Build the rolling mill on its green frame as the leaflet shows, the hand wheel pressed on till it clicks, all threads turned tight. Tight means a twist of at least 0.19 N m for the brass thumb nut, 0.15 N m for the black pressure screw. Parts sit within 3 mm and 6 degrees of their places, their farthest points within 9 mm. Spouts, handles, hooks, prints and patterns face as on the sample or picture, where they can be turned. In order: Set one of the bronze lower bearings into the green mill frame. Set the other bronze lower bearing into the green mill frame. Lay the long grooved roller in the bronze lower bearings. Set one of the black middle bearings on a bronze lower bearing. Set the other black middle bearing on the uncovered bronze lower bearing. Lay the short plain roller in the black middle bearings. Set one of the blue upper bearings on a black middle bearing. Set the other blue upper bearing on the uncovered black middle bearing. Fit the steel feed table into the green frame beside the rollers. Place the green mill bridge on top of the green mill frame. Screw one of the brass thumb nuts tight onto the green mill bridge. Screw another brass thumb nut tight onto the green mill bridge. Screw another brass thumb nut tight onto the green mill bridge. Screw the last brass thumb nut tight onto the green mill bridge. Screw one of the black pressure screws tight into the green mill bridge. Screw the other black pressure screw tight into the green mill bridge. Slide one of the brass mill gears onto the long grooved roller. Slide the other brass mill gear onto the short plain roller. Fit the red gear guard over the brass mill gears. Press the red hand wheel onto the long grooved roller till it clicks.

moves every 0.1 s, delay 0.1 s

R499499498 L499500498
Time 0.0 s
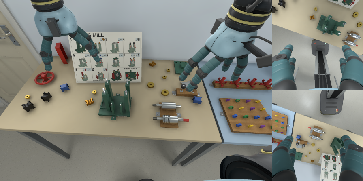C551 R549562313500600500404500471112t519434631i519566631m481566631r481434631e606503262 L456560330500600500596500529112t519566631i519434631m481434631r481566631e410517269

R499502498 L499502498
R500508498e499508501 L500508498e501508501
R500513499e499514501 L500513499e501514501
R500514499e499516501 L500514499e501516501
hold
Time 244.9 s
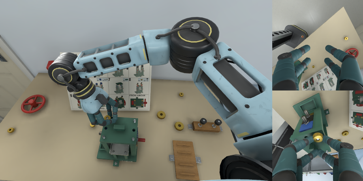C551 R479608306537590478550500587016t518485630i519517630m481505627r481496626e532542318 L387588272500600500427500569035t518526631i519475631m481474631r481526631e380550198

R496499499499570500500t501533479i499454464r500533471e537499510
R497499500499552500500e529498507
hold
R501499502500514500500
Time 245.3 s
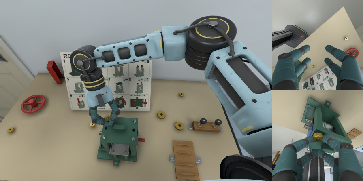C551 R477608304516590459593500536016t518485630i519517630m481505627r481496626e542543321 L387588272500600500427500569035t518526631i519475631m481474631r481526631e380550198

hold
Rt500533480i499454464
R502499502i499454463
hold
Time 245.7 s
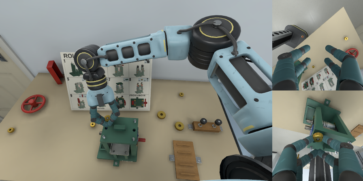C551 R477608304513590458596500529016t518485630i519517630m481505627r481496626e545543321 L387588271500600500427500569035t518526631i519475631m481474631r481526631e380550198

R502499502500502500500i499454464
R501499502500510500500i499454464
R500499502501519500500i499454464m500466471
R500499502501527500500i499454464
R500499502501530500500i499454464
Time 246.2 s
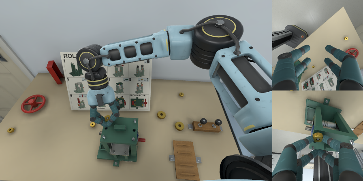C551 R476608304508590457598500518016t518485630i519517630m481505627r481496626e546543321 L387588271500600500427500569035t518526631i519475631m481474631r481526631e380550198

R500499502500532500500i499455464
R500499502500532501500i499455464
R500499502500533501500i499455464r500533472
R500499503500533500500i498455464
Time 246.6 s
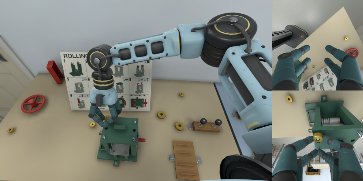C551 R475608304493590457599500484016t518485630i519517630m481505627r481495626e553542322 L387588271500600500427500569035t518526631i519475631m481474631r481526631e380550198

R500499503500533500500i498455464
R500499503500532500500i498455464
R500499503500532500500i498455464
R501499503500532500500i498454464
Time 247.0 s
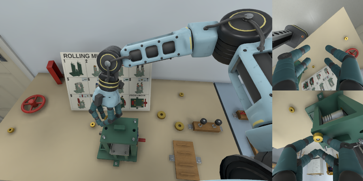C551 R474608304479590462587500451016t518485630i519517630m481505627r481495627e559540322 L387588271500600500427500569035t518526631i519475631m481474631r481526631e380550198

R501499503500532500500i498455464e514483496
R501499503501532500500i498454464
R501499503501533500500i498455464
R502499503500533501500i498454464
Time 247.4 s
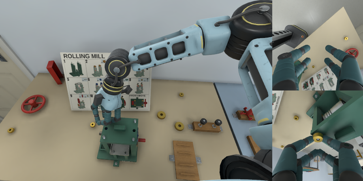C551 R473608305467590471565500424016t518485630i519517631m481505627r481495627e564536321 L387588271500600500427500569035t518526631i519475631m481474631r481526631e380550198

R502499503500532501500t501532481i498454464
R502499503500532501500i498455464
R502499503500532500500i498455464
R502499503500532500500i498455464
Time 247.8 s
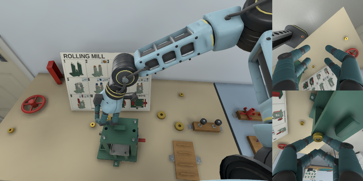C551 R472608306459590485535500406016t519485630i519517630m481505627r481495627e565529319 L387588271500600500427500569035t518526631i519475631m481474631r481526631e380550197

R503499503500532500500i498455464
R503499503500533500500i498455464e482465484
R502499503500533500500i498455464
R502499503500533500500i498455465
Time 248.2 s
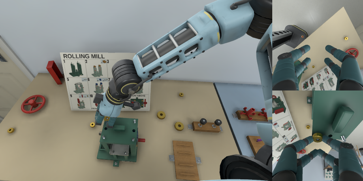C551 R472608307456590499502500400016t517484631i519517630m481505627r481495627e562520315 L387588271500600500427500569035t518526631i519475631m481474631r481526631e380550197

R502499503500533500500i498456465m500467472
R502499503500532500500i498456466r500532473e487493495
R502499503500527500500i497456466e493503502
R501500500500497500500i497457467m500468473e500500500
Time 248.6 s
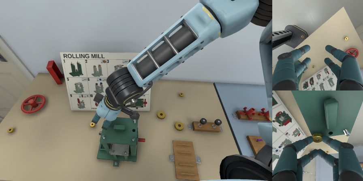C551 R472608309459590514469500405016t517484631i519516630m481505627r481495627e556512311 L387588271500600500427500569035t518526631i519475631m481474631r481526631e380550198

Ri497457467e501498499
Ri497457467
Rt501531482i497456467
R506500497t500531482i497456467
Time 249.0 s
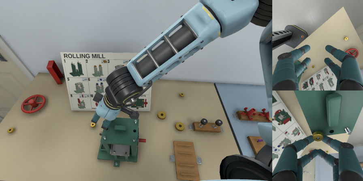C551 R472608308458590511474500403014t519486630i519516630m481505627r481495627e557512311 L387588271500600500427500569035t518526631i519475631m481474631r481526631e381550197

R506500497500501500500t500530482i497456467r500532474
R507500499500512500500i497457467m500468474e497502501
R507500500500523500500i497457468r500531475e497510506
R507500500500523499500i497457468e497512508
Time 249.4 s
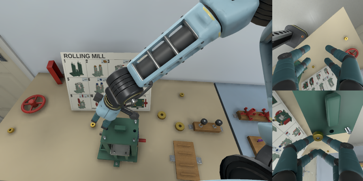C551 R472608309458590514469500405015t519486630i519517630m481505627r481495627e557512311 L388588271500600500427500569035t518526631i519475631m481474631r481526631e381550197

Rt500530483i497457468
Ri497457468
R506500497500503500500t501529483i497458468m500469475
Ri497458469r500530476
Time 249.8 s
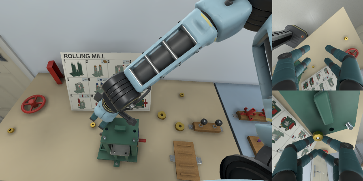C551 R472608309461590521454500411014t518486630i519516630m481505627r481495627e556515312 L388588271500600500427500569035t518526631i519475631m481474631r481526631e381550197

Rt502528484i497458470m500470476r500530477
Ri497459470
Ri497459470
R503499499500500500500i497459471m500470477
Ri496459471
Ri496459470
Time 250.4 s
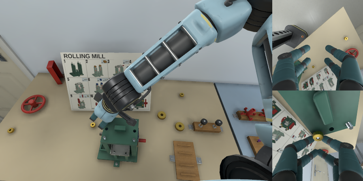C551 R472608309460589521453500412014t518486630i519516630m481505627r481495627e556515312 L388588271500600500427500569035t518526631i519475631m481474631r481526631e381550197

Ri496459471
R502500499500500500500i496459470
Ri496459470
Rt500527485m500471477r500529477
Rr500528477
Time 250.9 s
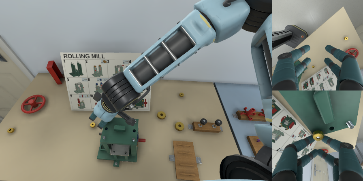C551 R471608310460589522453500412013t519487630i519516630m481505627r481495627e555516313 L387588271500600500427500569035t518526631i519475631m481474631r481526631e381550197

Rm500472477
R502500499500500500500m500473477r500527477
Rm500474477r500526477
R502499499r500525477
Rm500475478r500524478
Rt500517492i500473486m500486489r500513489
Rt500503499i500495498m500503499r500498499
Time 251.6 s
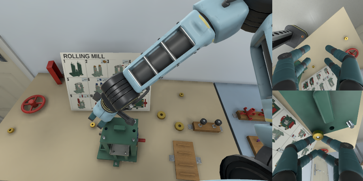C551 R471608310460589522453500412012t519488630i519516630m481504625r481495625e555516313 L387588271500600500427500569035t518526631i519475631m481474631r481526631e380550197

Rt500498500i500502500m500509502r500492502
Rt500496500i500503500m500511502r500490502
Rt500492500i500507500m500514503r500487503
Rt500490500i500510500m500514504r500486504
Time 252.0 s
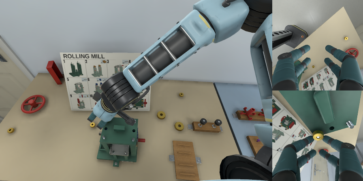C551 R471608310460589522453500412019t518484630i519519630m481513626r481487626e555516313 L387588271500600500427500569035t518526631i519475631m481474631r481526631e380550197

Ri500507501m500511504r500489504
Rt500496501i500502501m500507503r500492503
Ri500499501m500504502r500496502
hold
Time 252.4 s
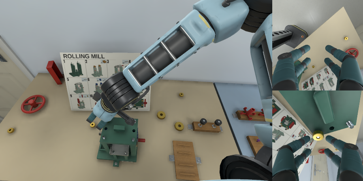C551 R471608310460589522453500412035t518475631i519526631m481526630r481474630e555516313 L387588271500600500427500569035t518526631i519475631m481474631r481526631e380550197

hold
hold
Rm500499500
Rr500501500
hold
Rm500499500
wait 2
R505498495499480498500
R509495491499458498500
R509494490499440498500e541533515
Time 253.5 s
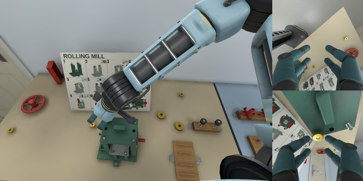C551 R471608309459590517462501407034t518475631i519525631m481525631r481474631e555516313 L387588271500600500427500569035t518526631i519475631m481474631r481526631e380550197

R507496491499431500500
R506500493499425501500
R505503493499422501500
R504504493499435502500
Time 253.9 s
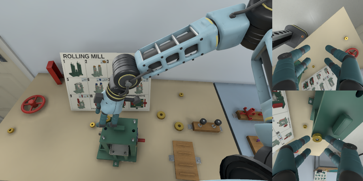C551 R473607306461591485534500406034t518475631i519525631m481525631r481474631e566528318 L387588271500600500427500569035t518526631i519475631m481474631r481526631e380550197

R503503494499457502500
hold
hold
hold
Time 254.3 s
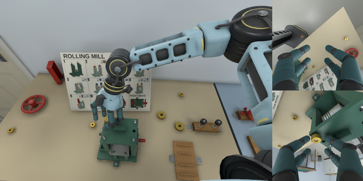C551 R474608304471590468573499431034t518475631i519525631m481525631r481474631e565538321 L387588271500600500427500569035t518526631i519475631m481474631r481526631e380550197

hold
hold
hold
R501499499
